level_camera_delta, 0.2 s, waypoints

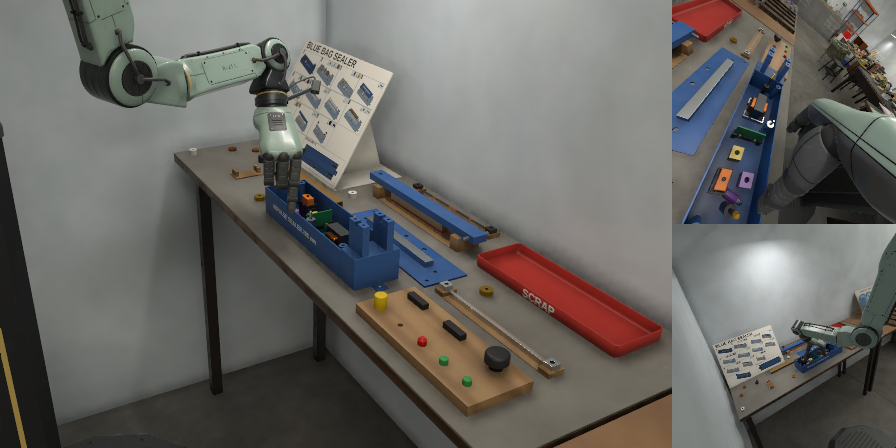R -90 574 1345, -3 100 8, 22 9 -97, 81, tips 19 -13 147, 19 122 149, 8 52 89, -14 48 80. Base. Camera 671, 1 43 90, 100 -2 0

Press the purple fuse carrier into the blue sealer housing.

R498503498500503500499t500500500i500503499m500500499r500500500 B500500500
